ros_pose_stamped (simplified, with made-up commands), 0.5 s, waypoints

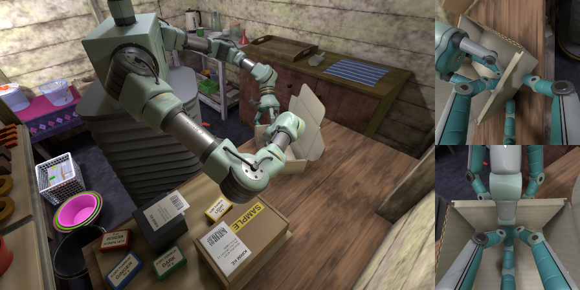R 492 -107 841, 8 63 -78, 81 -49 -31, 0, tips 0 -3 145, 5 6 146, -5 5 147. L 496 -70 861, -8 -69 -72, -82 46 -35, 45, tips 0 37 145, 19 -11 142, -31 -11 143. Base. Camera 203 -729 1435, 6 73 -68, 99 -15 -6
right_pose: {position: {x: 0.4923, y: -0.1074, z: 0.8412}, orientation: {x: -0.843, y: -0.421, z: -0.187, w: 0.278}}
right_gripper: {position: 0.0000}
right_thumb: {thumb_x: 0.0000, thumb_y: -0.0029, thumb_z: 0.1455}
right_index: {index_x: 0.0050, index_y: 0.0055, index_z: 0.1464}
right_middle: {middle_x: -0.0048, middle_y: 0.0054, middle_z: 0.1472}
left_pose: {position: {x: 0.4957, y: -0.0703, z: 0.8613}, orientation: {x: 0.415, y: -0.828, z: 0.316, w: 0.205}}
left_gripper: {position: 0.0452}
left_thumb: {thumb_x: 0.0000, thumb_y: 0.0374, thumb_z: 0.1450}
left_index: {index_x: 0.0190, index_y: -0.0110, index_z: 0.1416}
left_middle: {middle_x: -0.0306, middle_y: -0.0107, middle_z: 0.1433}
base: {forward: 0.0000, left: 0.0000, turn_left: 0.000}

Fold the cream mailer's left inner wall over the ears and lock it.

right_pose: {position: {x: 0.4929, y: -0.0825, z: 0.8426}, orientation: {x: -0.840, y: -0.421, z: -0.188, w: 0.284}}
right_gripper: {position: 0.0360}
right_thumb: {thumb_x: 0.0000, thumb_y: 0.0201, thumb_z: 0.1293}
right_index: {index_x: -0.0243, index_y: -0.0141, index_z: 0.1196}
right_middle: {middle_x: 0.0263, middle_y: -0.0151, middle_z: 0.1181}
left_pose: {position: {x: 0.4921, y: -0.0844, z: 0.8627}, orientation: {x: 0.414, y: -0.825, z: 0.323, w: 0.211}}
left_gripper: {position: 0.0431}
left_thumb: {thumb_x: 0.0000, thumb_y: 0.0323, thumb_z: 0.1457}
left_index: {index_x: 0.0233, index_y: -0.0132, index_z: 0.1451}
left_middle: {middle_x: -0.0272, middle_y: -0.0152, middle_z: 0.1455}
base: {forward: 0.0002, left: 0.0000, turn_left: 0.000}
